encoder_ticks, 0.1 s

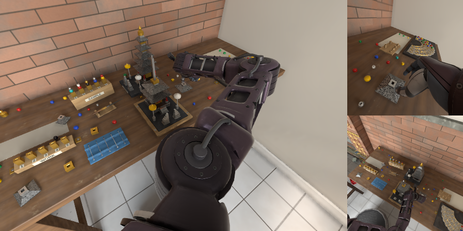R joints 96 117 -111 92 41 -70 128, 170 -711 871, 31 -27 -91, -64 -77 0, 21, tips 13 16 104, 13 63 106, 5 37 62, -8 34 55, -18 33 50. Torso joints 610. Base. Head -75 49. Camera 69 -79 1328, 17 -63 -75, -97 -26 0
3143,3384,790,3090,2516,1250,3501,21,13,16,104,13,63,106,5,37,62,-8,34,55,-18,33,50,610,0,0,2048,1193,2603

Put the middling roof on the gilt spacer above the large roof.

3153,3362,755,3062,2510,1261,3541,21,13,16,104,13,63,106,5,37,62,-8,34,55,-18,33,50,610,0,0,2048,1194,2603
